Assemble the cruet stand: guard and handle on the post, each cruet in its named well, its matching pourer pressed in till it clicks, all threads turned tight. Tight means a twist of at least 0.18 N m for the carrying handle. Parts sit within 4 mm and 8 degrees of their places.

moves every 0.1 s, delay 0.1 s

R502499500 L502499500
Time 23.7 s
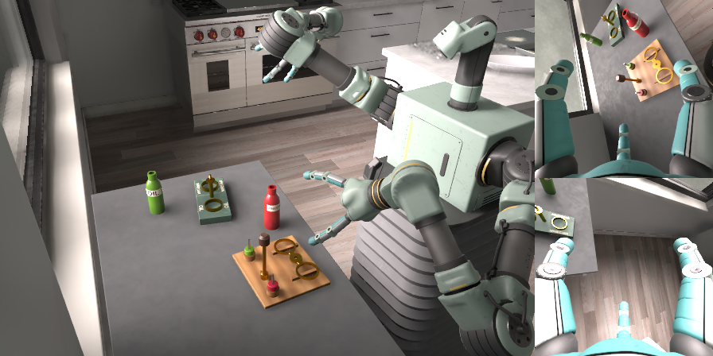C533 R505631614429568516517494598142t500418647i571541647m429541647e512583546 L535651450444562554582538542142t500582647i571459647m429459647e600659376

B500498499
B500492497
B499484494
B499476490
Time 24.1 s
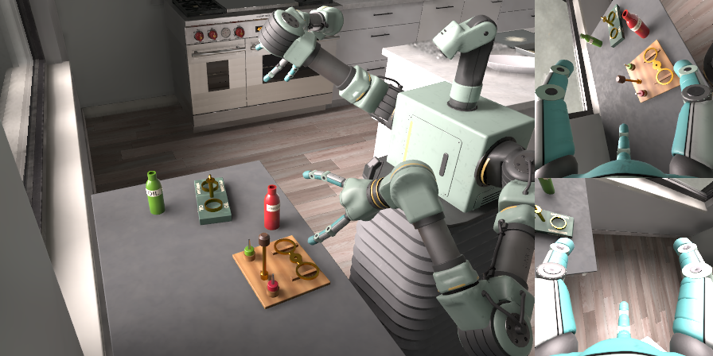C533 R506630616429568517518494598142t500418647i571541647m429541647e511583549 L534651452444562555583538542142t500582647i571459647m429459647e598659379

B499468487
B499460484
R499500503 B498454482
B497449480
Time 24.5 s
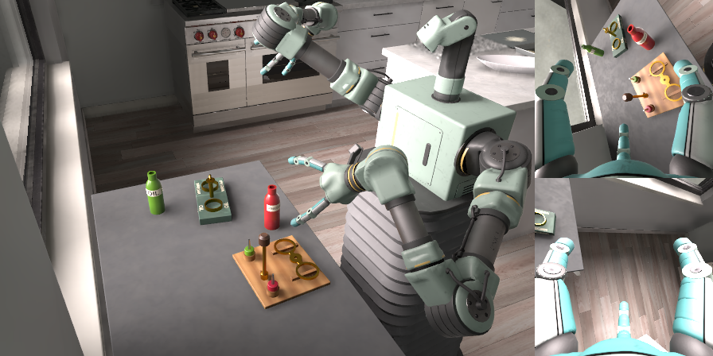C533 R503631637430568520522494597142t500418647i571541647m429541647e505583569 L524651472447562557585538538142t500582647i571459647m429459647e585659394

B497444478
B497440476
B497436475
B496434474
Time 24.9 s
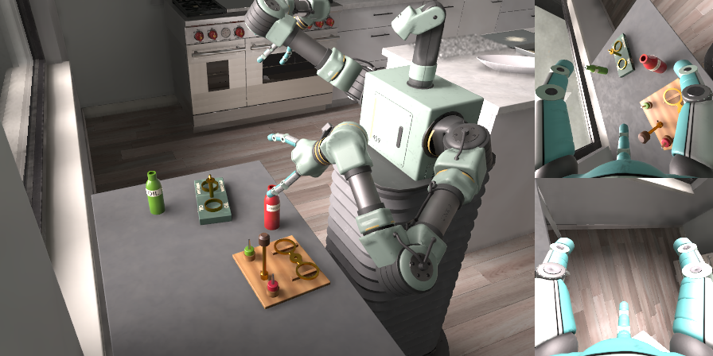C533 R501630667431568525529494596142t500418647i571541647m429541647e499583599 L511651501451562561587538532142t500582647i571459647m429459647e566659419

B496433473
B496433473
L502498500 B497434474
B497436475
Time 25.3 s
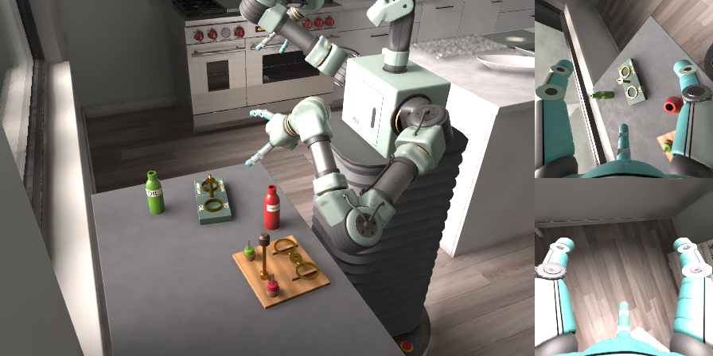C533 R502631702433568530536495593142t500418647i571541647m429541647e495583634 L498651536456562564589538525142t500582647i571459647m429459647e548659450

B497439476
B497443477
B497447479
B498453481
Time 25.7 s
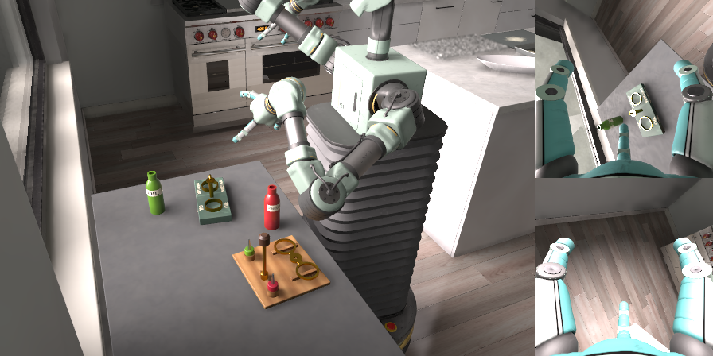C533 R504631732436568534542495590142t500418647i571541647m429541647e493582664 L490651567460563567591537519142t500582647i571459647m429459647e533659477

B498459484
B499466486
B499474490
B499482493
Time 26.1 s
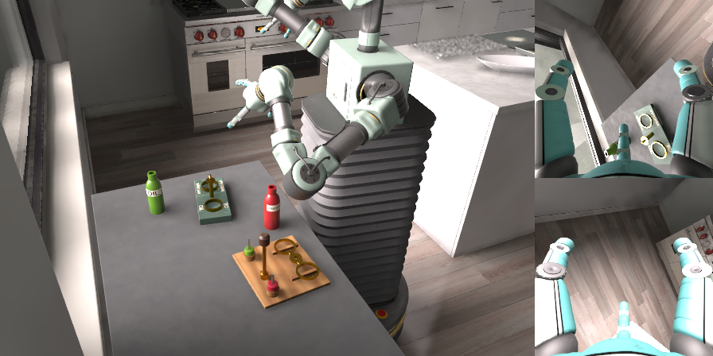C533 R507631751437568537546495589142t500418647i571541647m429541647e493582683 L486651586463563569591538515142t500582647i571459647m429459647e525659494

B499490496
hold
hold
hold
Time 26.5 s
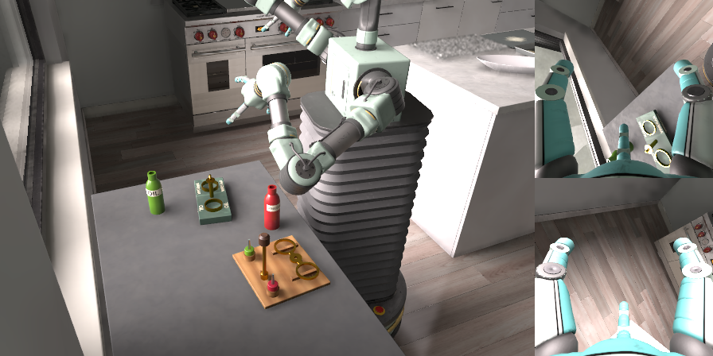C533 R508630753437568538547494588142t500418647i571541647m429541647e493582686 L485651588463562569592538515142t500582647i571459647m429459647e524659497

hold
hold
hold
hold
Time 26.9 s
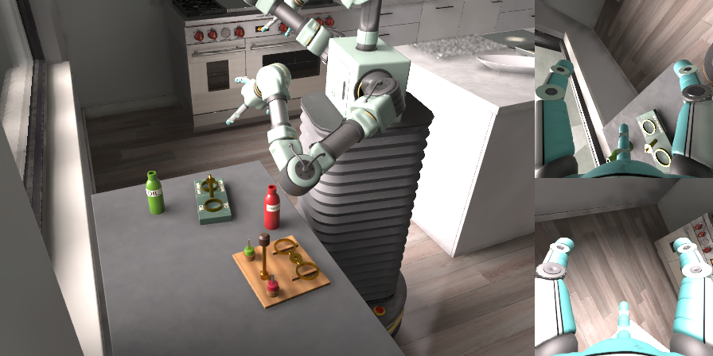C533 R508631753437568537547494588142t500418647i571541647m429541647e493583686 L485651588463562569592538515142t500582647i571459647m429459647e524659497

hold
hold
R500499495t500507500i494496500m506496500
R498500493t500512500i490494500m510494500
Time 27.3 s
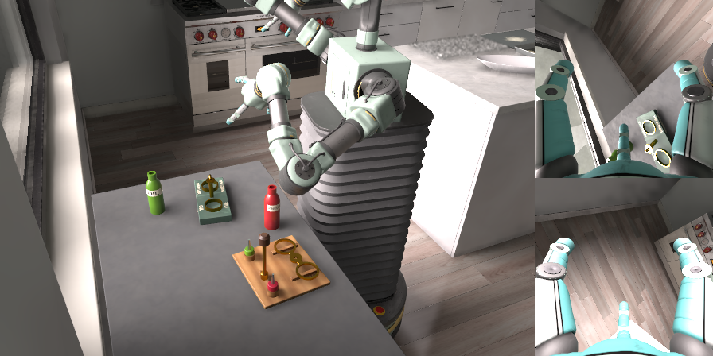C533 R508630753437568537547494588142t500418647i571541647m429541647e493583686 L485651588463562569592538515142t500582647i571459647m429459647e524659497

R498500493t500511500i490494500m510494500
Rt500509499i491495499m509495499
Rt500506500i491495500m509495500
Rt500505500i490495500m510495500
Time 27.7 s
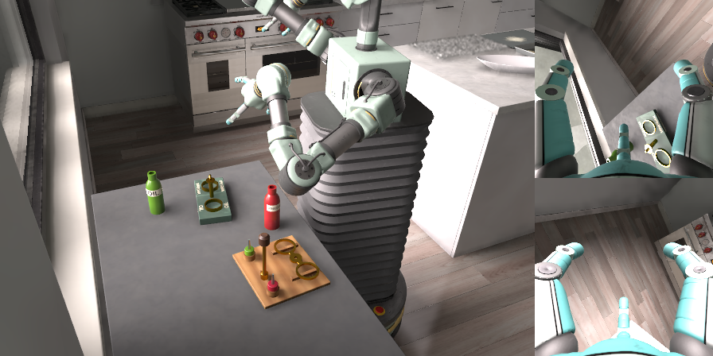C533 R507631751437568538547494588116t500433647i557533647m443533647e492583684 L485651588463562569592538515142t500582647i571459647m429459647e524659497

Rt500506500i490494500m510494500
Rt500507500i490494500m510494500
Rt500508500i490494500m510494500
Rt500508500i490494500m510494500
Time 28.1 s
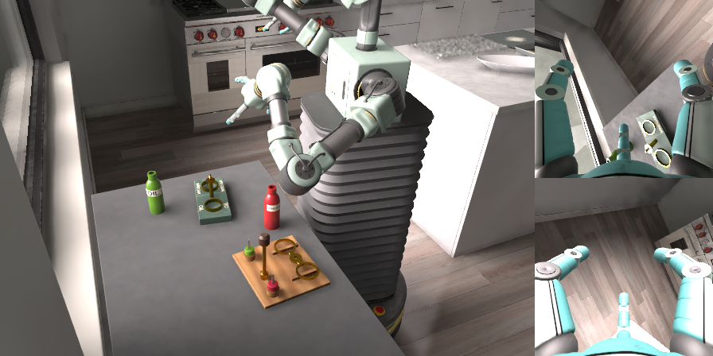C533 R507631751437568537547494588093t500441647i545526647m455526647e492583684 L485651588463562569592538515142t500582647i571459647m429459647e524659497

R503497499t500508500i490494500m510494500
Rt500508500i490494500m510494500
Rt500509500i489494500m511494500
Rt500511500i495497500m505497500
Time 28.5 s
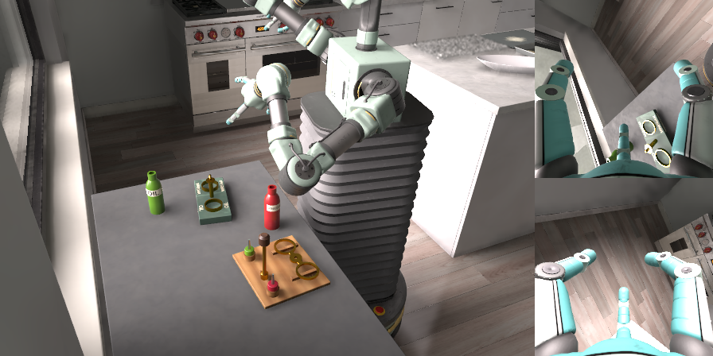C533 R507631751437568538547494588072t500449647i535520647m465520647e492583684 L485651588463562569592538515142t500582647i571459647m429459647e524659497

Rt500512500i495497500m505497500
Rt500512500
Rt500503500i495497499m505497499
Rt500513496i481489493m519489493
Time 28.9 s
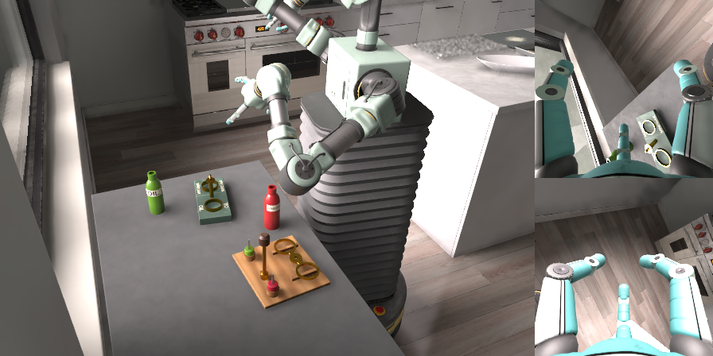C533 R507630751437568537547494588052t500464647i529516647m471516647e492583684 L485651588463562569592538515142t500582647i571459647m429459647e524659497

Rt500503499i496498499m504498499
R503498500t500514496i487492494m513492494
R504498500501501499500t500498502i510506503m490506503
R506498501501501497500
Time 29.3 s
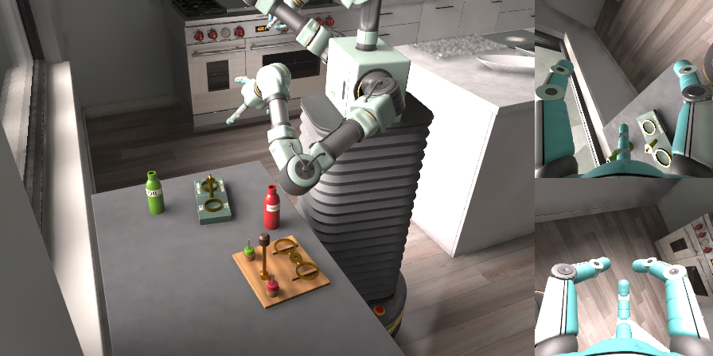C533 R508630751438568538547494588029t500473644i518510643m482510643e492583685 L485651588463562569592538515142t500582647i571459647m429459647e524659497

R508498501502502496500
R510497502502502494500e493512500
R513497502503502493500e491514501
R515496502503503492500e490517502
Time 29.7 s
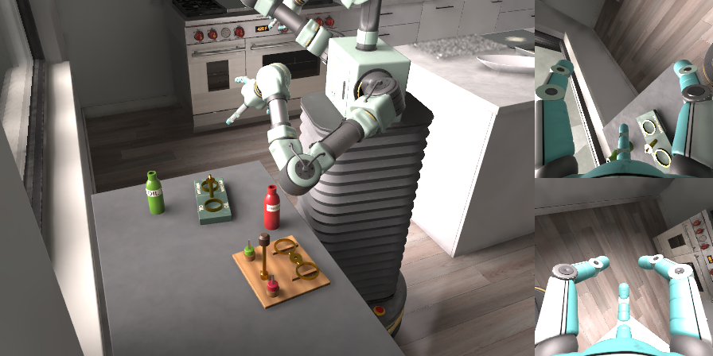C533 R511630752443571541548489587049t500468647i528516646m472516646e491585685 L485651588463562569592538515142t500582647i571459647m429459647e524659497

R517495503504504491500e490518502
R519494502505504489500e489521502
R520492502506504487500e488523502
R521490501506505486500e488525503
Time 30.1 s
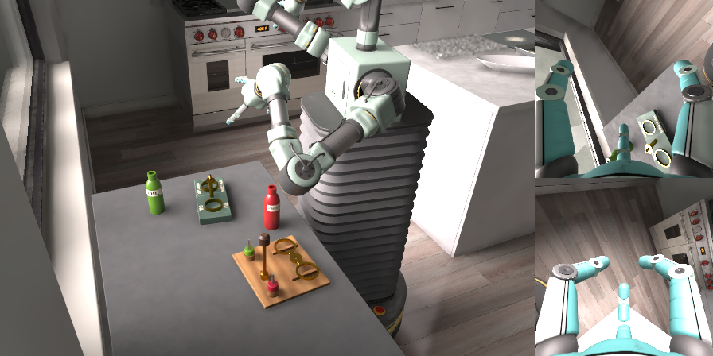C533 R516629753453575547550478584049t500468647i528516646m472516646e488591686 L485651588463562569592538515142t500582647i571459647m429459647e524659497

R522488500506506485500e488528504
R523486499507506484500e488530505
R523483498508507483500e488533505
R523481496509507481500e488534504
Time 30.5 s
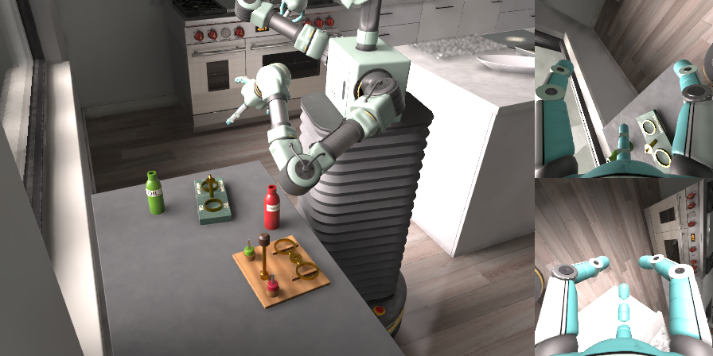C533 R523625754469578555550465579049t500468647i528516646m472516646e485597687 L485651588463562569592538515142t500582647i571459647m429459647e524659497

R522478493509508480500e489536505
R520476490510508478500e490539506
R518473487511509478500e491542507
R514472484512509477500e492544506
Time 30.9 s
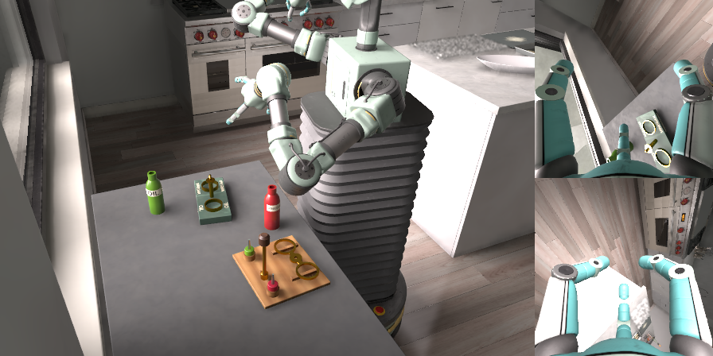C533 R531617751496575567545442568049t500468647i528516646m472516646e481611690 L485651588463562569592538515142t500582647i571459647m429459647e524659497

R511470481512510476500e494546508
R507469477513510474500e496548509
R502469473514510474500e499548510
R497470469515510473500e501550510
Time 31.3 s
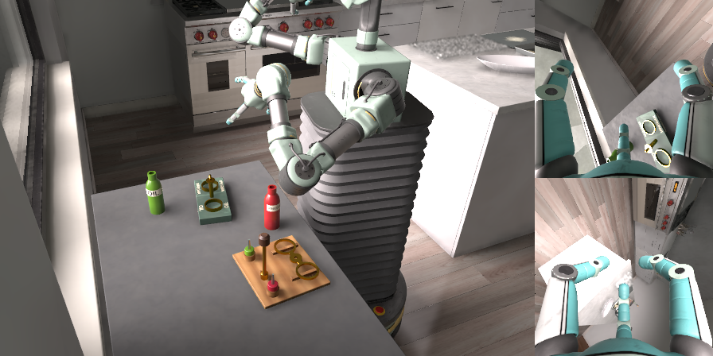C533 R535607744524560576532421553049t500468647i528516646m472516646e480626694 L485651588463562569592538515142t500582647i571459647m429459647e524659497

R492472465517510473500e504552511
R486475461518510472500e507554512
R480479457519510472500e510553512
R475485454520510471500e514554514
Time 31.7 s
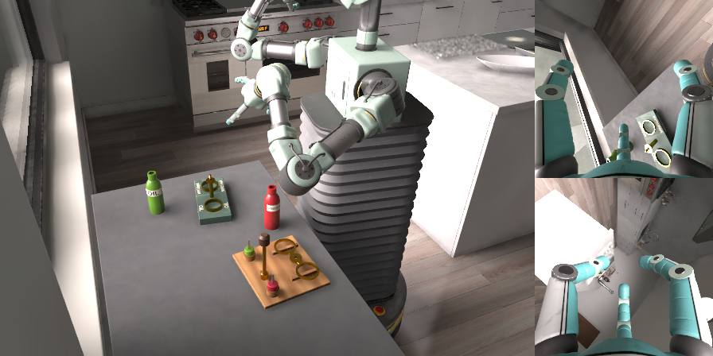C533 R531597732548532582509406532049t500468647i528516646m472516646e482643698 L485651588463562569592538515142t500582647i571459647m429459647e524659497

R471491451521510472500e517553515
R467495452524506474500e519547515
R463494458528498480500e518536515
R458490466531487486500e515522514
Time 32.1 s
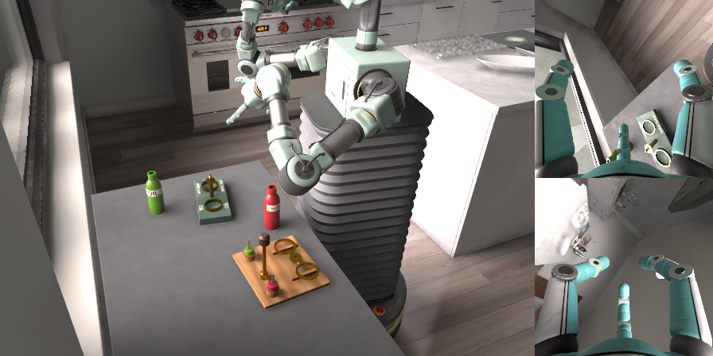C533 R522594718559497581484402509049t500468647i528516646m472516646e486655702 L485651588463562569592538515142t500582647i571459647m429459647e524659497

R452486471532478490500
R448487471531472491500
R444493468530470490500
R442501464528468488500
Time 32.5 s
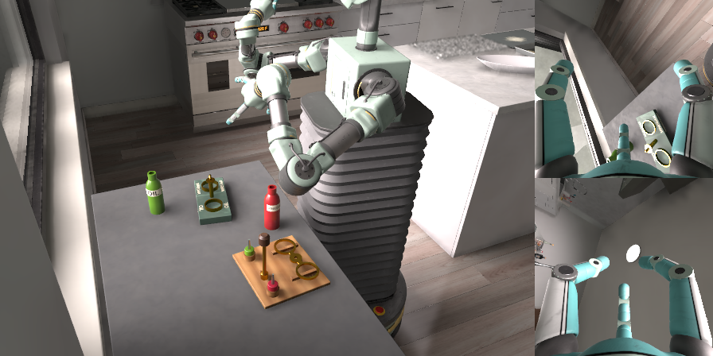C533 R503589706531456584475411462049t500468647i528516646m472516646e491661708 L485651588463562569592538515142t500582647i571459647m429459647e524659497

R440510462526468485500
R440520460523468482500
R441532460520468479500
R444544461517469476500
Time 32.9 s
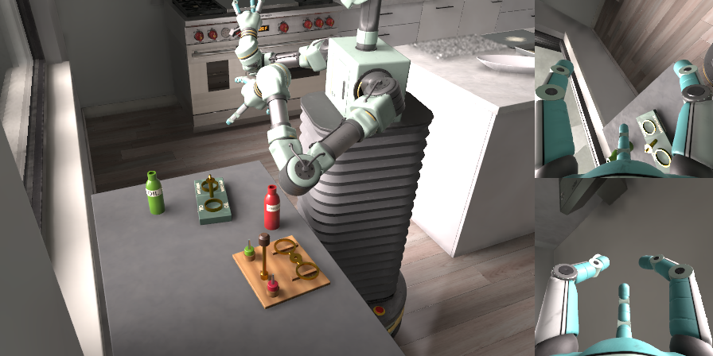C533 R481594692491431572481430431049t500468647i528516646m472516646e495662713 L485651588463562569592538515142t500582647i571459647m429459647e524659497

R450550464517475475500
R463535471521494481500e508488516
R481505479527518495500e500474513
R496478483532538509500e494465509
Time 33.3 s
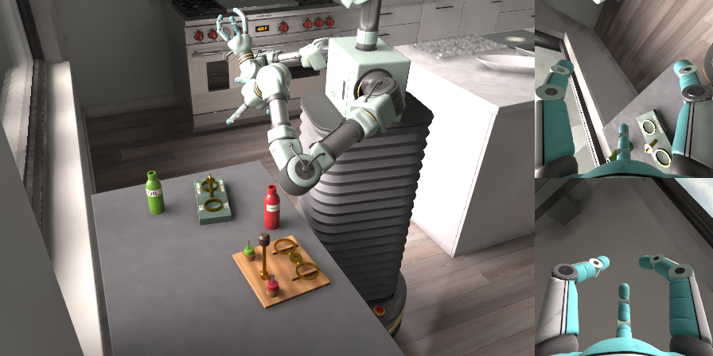C533 R466606681466421552477454414049t500468647i528516646m472516646e498660719 L485651588463562569592538515142t500582647i571459647m429459647e524659497

R506466481535549519500e493463506
R512466476535554524500e494462505
R514472471535557528500e497463506
R511481468533559531500e499461507
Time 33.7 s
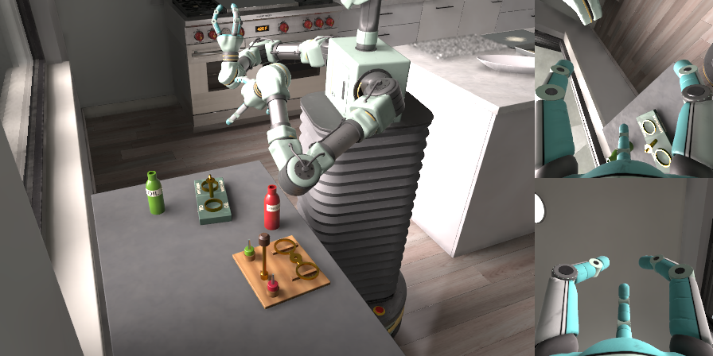C533 R470595673513403522436475427049t500468647i528516646m472516646e497647721 L485651588463562569592538515142t500582647i571459647m429459647e524659497

R510492465531561535500e501464507
R518502464525556541500e502469506
R531511465517545546500e503479505 Le500501501
R542518467511534549500
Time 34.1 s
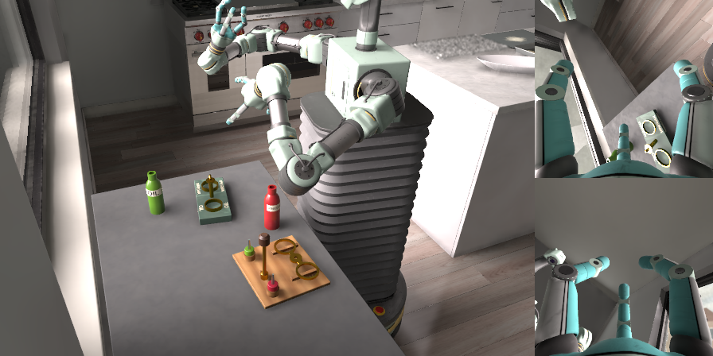C533 R477595660553420471416456469049t500468647i528516646m472516646e498636724 L485651589463562569592538515142t500582647i571459647m429459647e524659497

R545525469506526550500
R540531473503522551500
R532536476501519551500
R522539480500517552500
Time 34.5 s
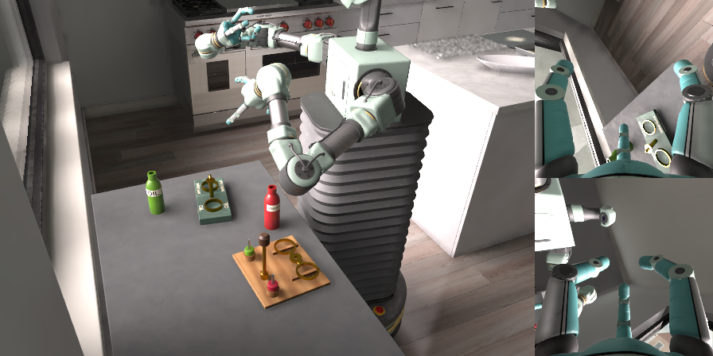C533 R491606650577460449448416487049t500468647i528516646m472516646e499634726 L485651588463562569592538515142t500582647i571459647m429459647e524659497

R513541483500515552500
R503541487499513553500
R494540490499511552500
R485537493499509552500
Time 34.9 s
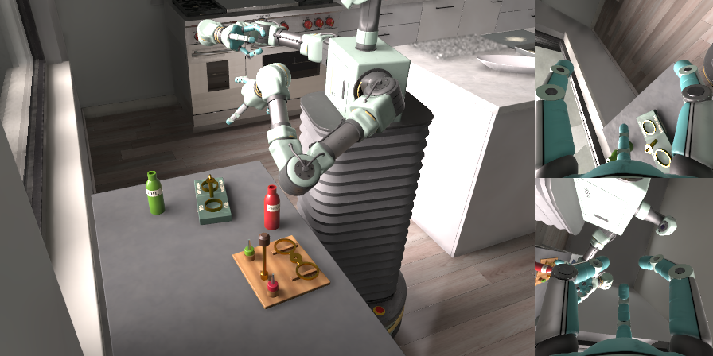C533 R493622645577507437504400494049t500468647i528516646m472516646e500632727 L485651588463562569592538515142t500582647i571459647m429459647e524659497

R478533496500508551500
R472529500500506550500e501493501
R467524503501505549500e501495501
R462520505502504547500e500496500
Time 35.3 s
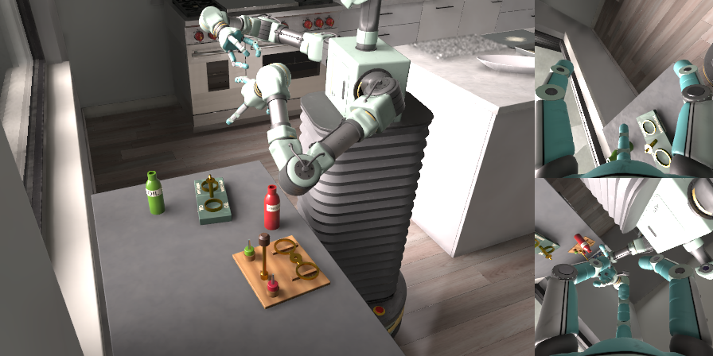C533 R483634644556546431558419493049t500468647i528516646m472516646e501629728 L485651588463562569592538515142t500582647i571459647m429459647e524659497

R459517506505504545500e500495500
R459517504509505541500e498495498
R460521499513507535500e496495496
R463526491516510530500e494492493
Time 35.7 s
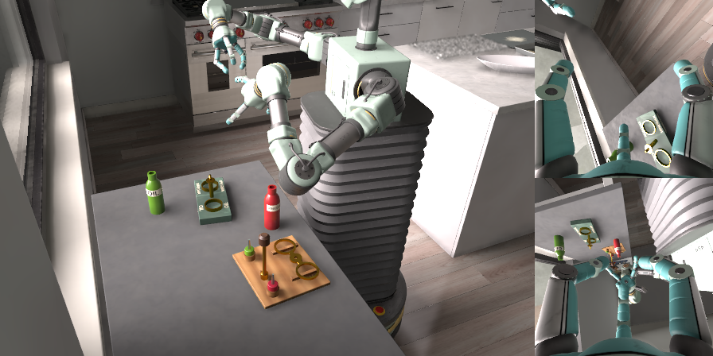C533 R468641646523571433589456484049t500468647i528516646m472516646e502628728 L485651589463562569592538515142t500582647i571459647m429459647e524659497

R465528485517512525500e491491490
R469526481516512523500e490492489
R472520479513511522500e489492488
R476515479509509522500e490491488
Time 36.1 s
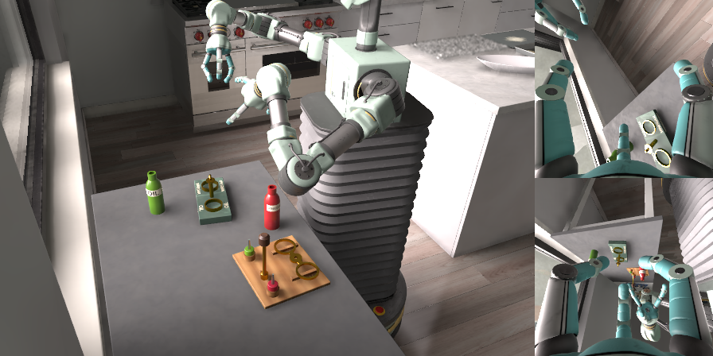C533 R455651640493584447593487467049t500468647i528516646m472516646e499625725 L485651588463562569592538515142t500582647i571459647m429459647e524659497

R480510479506507522500e492492490
R483506479504505521500e492494490
R487502478502503519500e492494490
R490499478501502518500e492493489
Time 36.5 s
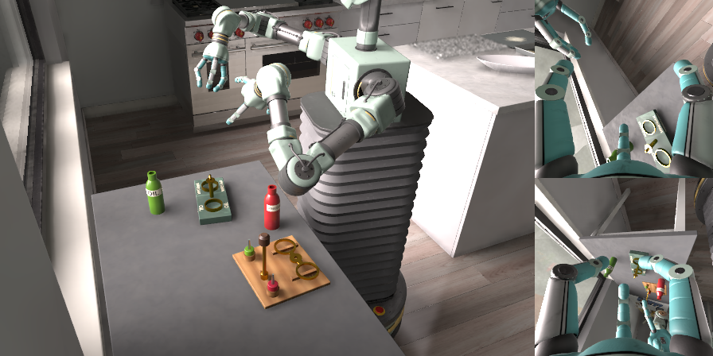C533 R448654633469583453591512461049t500468647i528516646m472516646e497623722 L485651588463562569592538515142t500582647i571459647m429459647e524659497

R494497478500501516500e493495491
R497496479499500514500e494495492
R499495480498498513500e495496493
R500495482498498511500e496496495
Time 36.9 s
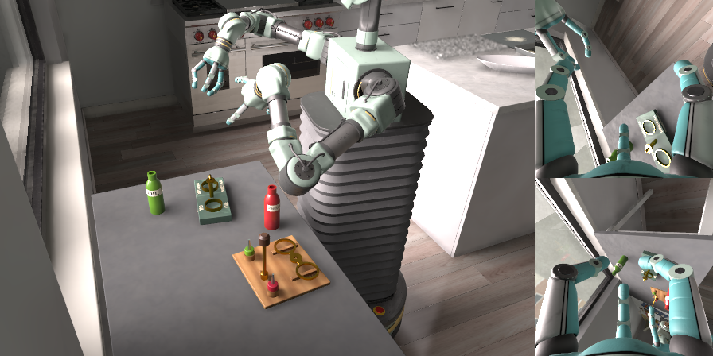C533 R446653626455575452588527460049t500468647i528516646m472516646e495620720 L485651588463562569592538515142t500582647i571459647m429459647e524659497

R502496484498497510500e496497494
R503495486498498508500e497497496
R504496488498498506500e497498496
R503496490498498505500e497500496
